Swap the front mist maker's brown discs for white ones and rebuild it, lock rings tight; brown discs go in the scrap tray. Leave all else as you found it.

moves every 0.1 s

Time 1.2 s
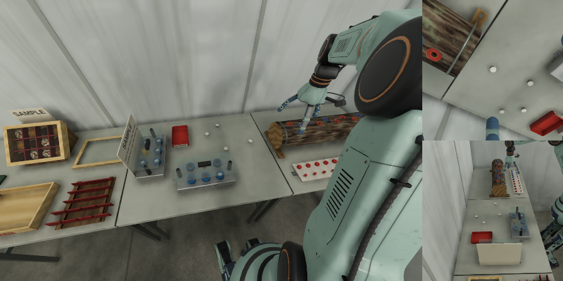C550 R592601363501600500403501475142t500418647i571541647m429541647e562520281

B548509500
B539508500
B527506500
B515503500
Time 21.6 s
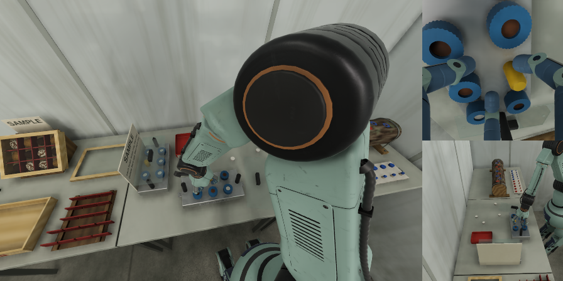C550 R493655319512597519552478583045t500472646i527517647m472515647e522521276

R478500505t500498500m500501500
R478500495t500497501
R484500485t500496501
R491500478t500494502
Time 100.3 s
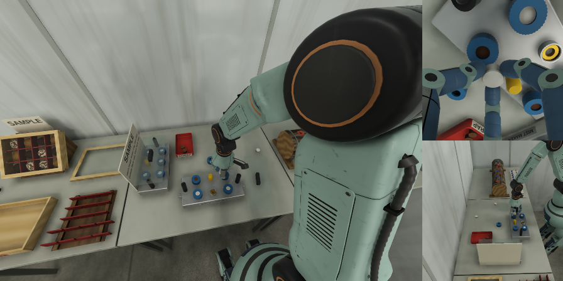C550 R511649325501600501415501448019t500483646i515508646m484509646e535517277

R473504452499487501500
R482510468499492500500
R491513484499496500500
R497510495
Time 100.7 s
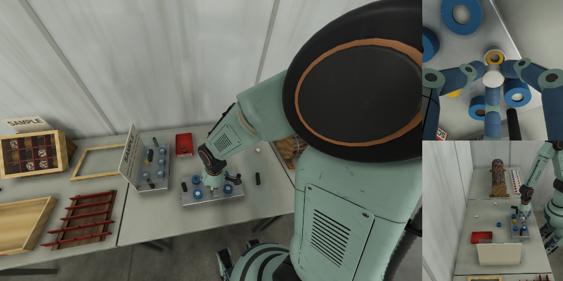C550 R503651311501600501422501437019t500483646i515508646m484509646e532516273

hold
hold
hold
R500507500
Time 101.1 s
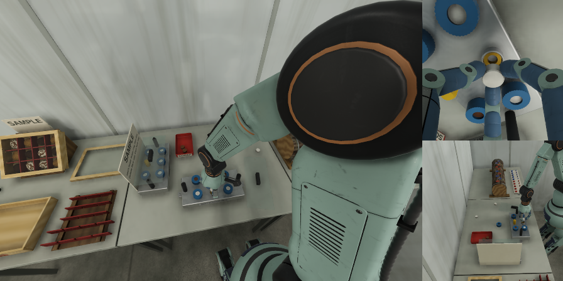C550 R503653310500600500423500437019t500483646i515508646m484509646e532517274

R500514500
R500513501
R500509500
R500507500
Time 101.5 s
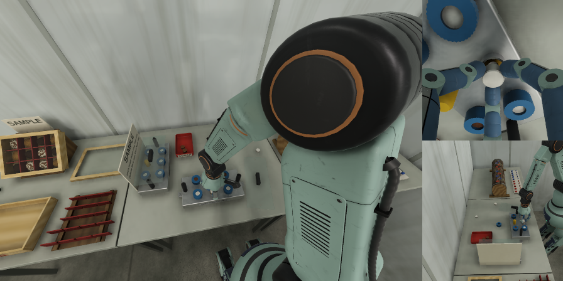C550 R503658310500600500423500437019t500483646i515508646m484509646e529519277

R500507500
R500504500
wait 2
R500501500
Rt500505498i493497497m506496497
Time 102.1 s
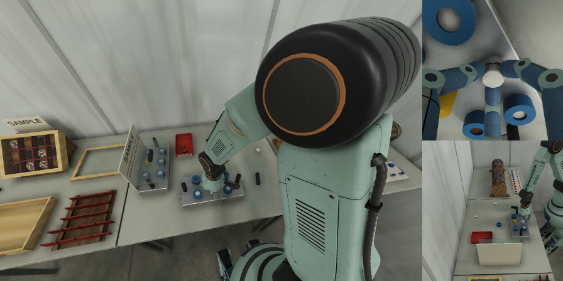C550 R503660310500600500423500437019t500483646i515508646m484509646e528520279

R500502500t500502499i498499499m502498499
Rt500499500i501501500m499501500
Rt500497500i503502500m497502500
Rt500495500i505503501m496503500
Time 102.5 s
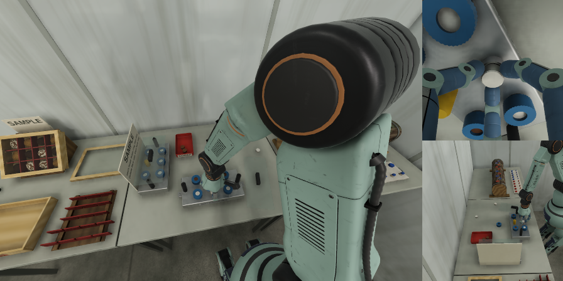C550 R503660310500600500423500437022t500481647i516509645m482510647e528520279

R500501500t500494500i506504501m496503500
Ri506504501m497502500
Rt500498500i503502500
R500498500i501500500
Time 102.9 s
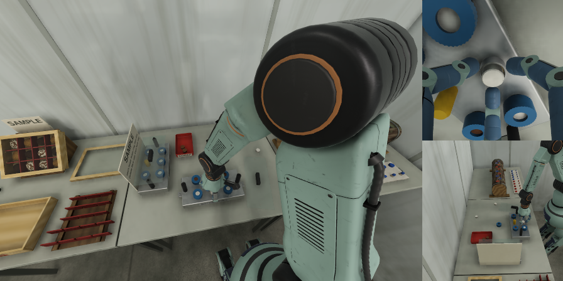C550 R503660310500600500423500437034t500475647i522513647m479512646e528520279

R500489500i499500500
R500479504500499500500t500494500i505503500m495503500
R499475518500495500500t500491500i507505500m492505500
R498478534500491500500i507504500
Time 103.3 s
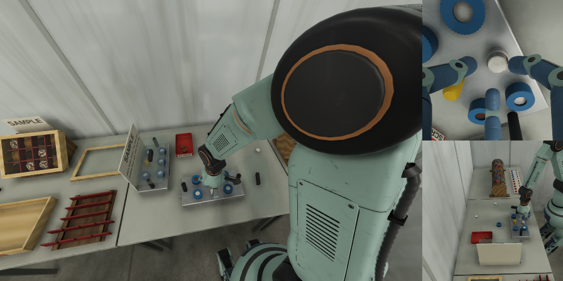C550 R502653314500600500425500434042t500471647i525514646m475514646e531517275

R497485549500488500500t500495500
R496493557500485500500m498501500
R496499560500484500500
R497504560500483500500
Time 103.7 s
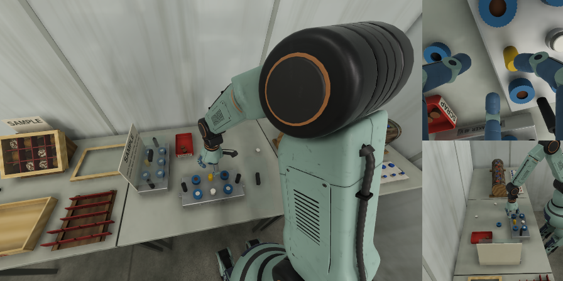C550 R501648337500600500440500420051t500466647i529517647m471517647e530523285

R497513557501484500500
R497522549501487501500
R498527531501491501500
R500526515501494500500
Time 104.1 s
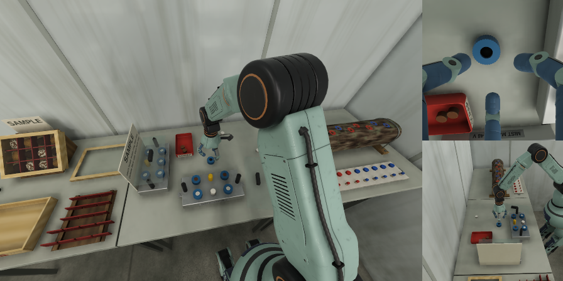C550 R500655356500600499456499410052t500466647i529517647m471517647e526535299

R500515504501497500500
hold
R500501500
hold
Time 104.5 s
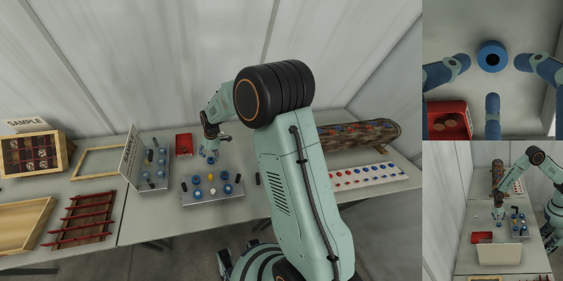C550 R500661359500600500460500408052t500466647i529517647m471517647e526537302

R500502500t500501500i499500500m501499500
R500512499t500505499i494497499m505497499
R500523499t500501500i499500500m501500500
R500524500
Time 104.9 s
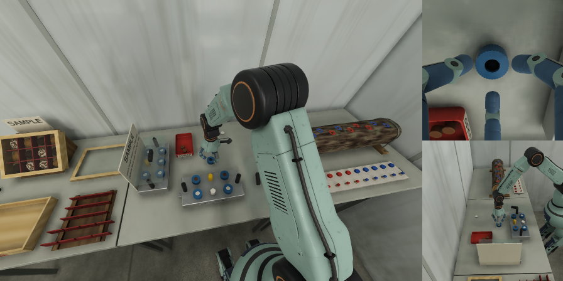C550 R500666359500600500460500408045t500469646i526515646m473515646e525540304

R500518501m498501500
R500511500i501500500m499500500
hold
R500501500
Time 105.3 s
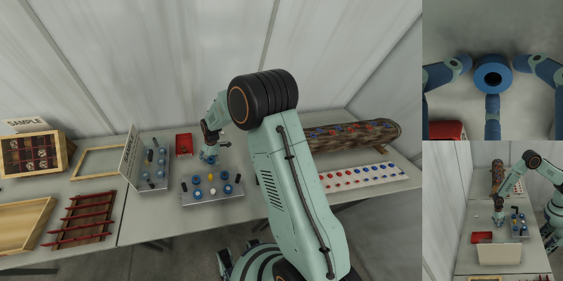C550 R500671359500600500460500408049t500467647i528516646m472516646e524543306

Rt500505500i496498500m504498500
hold
Rt500505500i496498500
Rt500504500i497498500m504498500
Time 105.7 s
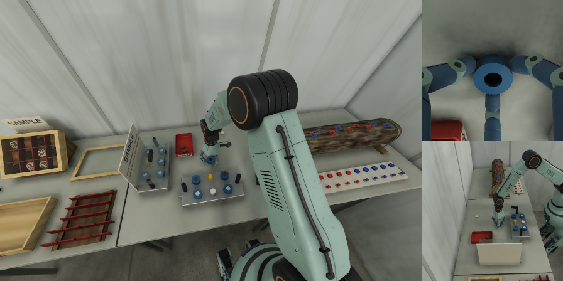C550 R500671359500600500460500408040t500472647i524514646m475514646e524543306

Rt500505498i494496498m506496498
Rt500512495i485491493m515491493
Rt500519492i477486488m523487488
Rt500518492i477487488
R500498500
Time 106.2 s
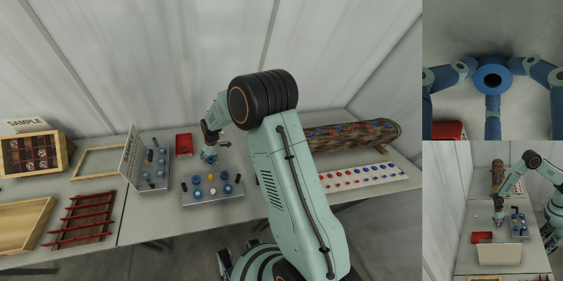C550 R500671359500600500460500408035t500475646i522513646m478514645e524543306

R500491500
R500483500m522487489
R500480499
R500481500
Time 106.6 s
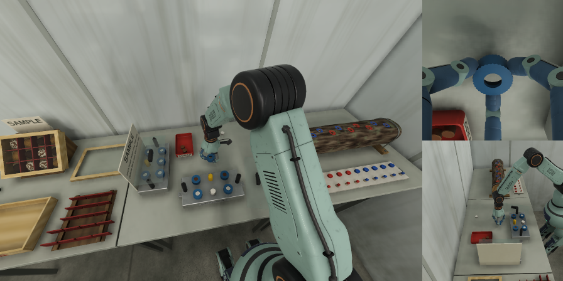C550 R500665359500600500460500408035t500475646i522513646m478514645e525539304

R500489500
hold
hold
hold
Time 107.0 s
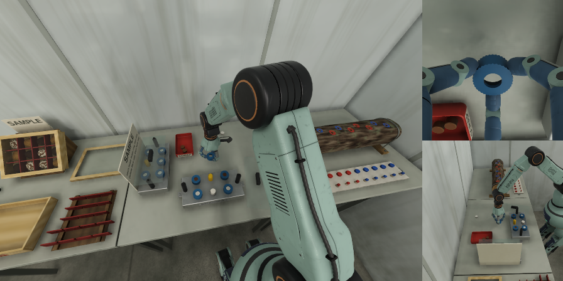C550 R500662359500600500460500408035t500475646i522513646m478514645e525538302

R500485495500497500500
R501470487500493500500
R502466469500489500500
R502469452500486500500m521486489
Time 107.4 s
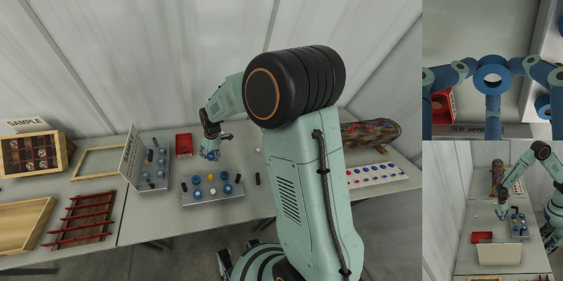C550 R501650349500600500472500404035t500475646i522513646m478514645e528530294

R503477442500483500500
R503485438499482500500
R503489437499483500500
R503493439499484499500
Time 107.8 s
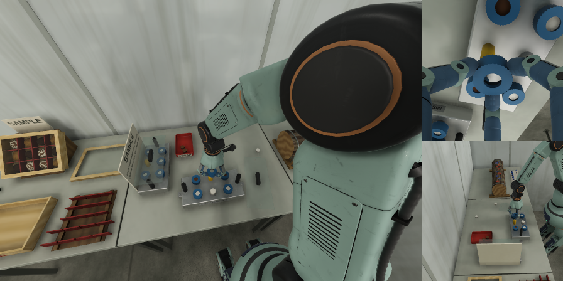C550 R502644322500600501497501400035t500475646i522513645m477513645e533517275

R503500451499488499500
R502505468499493500500
R501505484
R500502495
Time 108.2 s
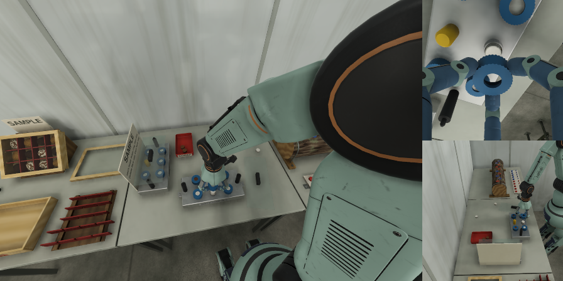C550 R503645310500600500506500400035t500475646i522513645m477513645e536514268

hold
hold
R500511500
R501522501t500516493i480488490m520487490
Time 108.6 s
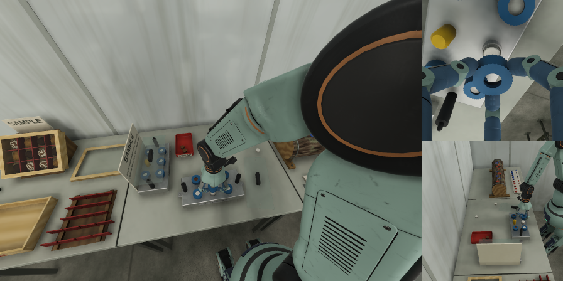C550 R502647310500600500506500400035t500475646i522513645m477513645e535514269

R501526501
R500523500t500515494i481489491m519488491
R500518500
R500513500i482489491
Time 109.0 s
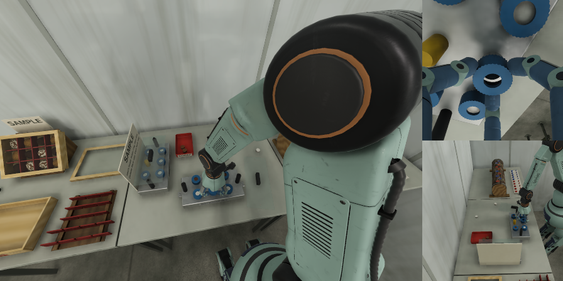C550 R503658310500600500506500400036t500474646i522513646m477513646e530519277

R500508500
R500504500500504500500
R500501500500525500500
R499501500500547500500
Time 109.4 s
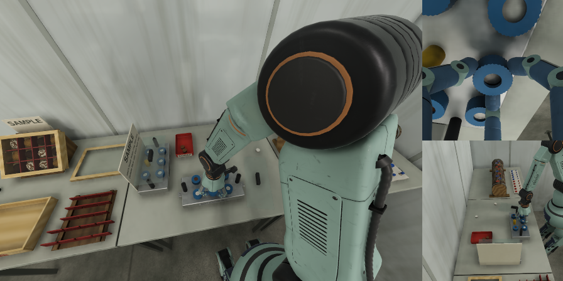C550 R503659310500600500481500402036t500475646i522513646m477513646e529520278

R499501500500557499500
R499501500500558499500t500511496i486493494m514491494
R499501500500549500500t500504499i495498499m505497499
R500501500499537501500t500499500i500501500m499500500
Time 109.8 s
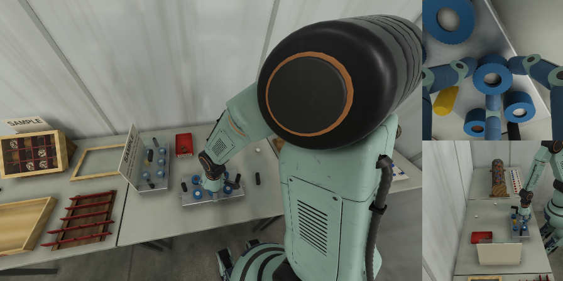C550 R502659310499600500418499443037t500473646i523513646m477514646e529520278

R500498500496518505500t500497500i502502500m497502500
R500494500493503511500i502502500m497501500
R499493500492498513500
R498493497494499512500
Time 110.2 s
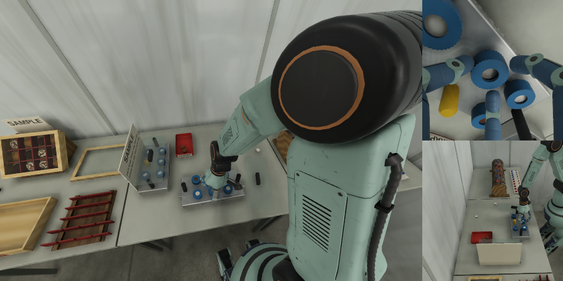C550 R502657310485598491415482450044t500469647i525514646m475515646e532519279

R498495489496499507500t500501499
R498496479
R491497477500500501500t500506498
R483498480t500509498
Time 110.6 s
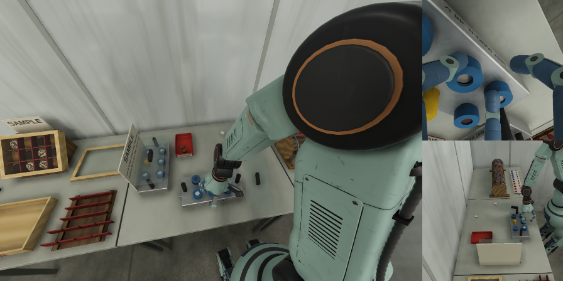C550 R500655302480597489416477451048t500463647i525515646m474515646e534517276

R477499491t500512497
R474500502t500511497
R477500513500499500500
R485500520t500499500i501501500
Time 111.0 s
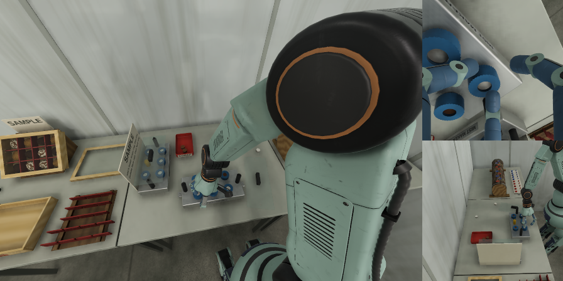C550 R491655304481597488416478451040t500475644i525515646m474515646e530518276

R496500523t500495502i502501500m499501500
R506500522t500494502m498501500
R515500516t500495502m498501501
R521501508t500494502
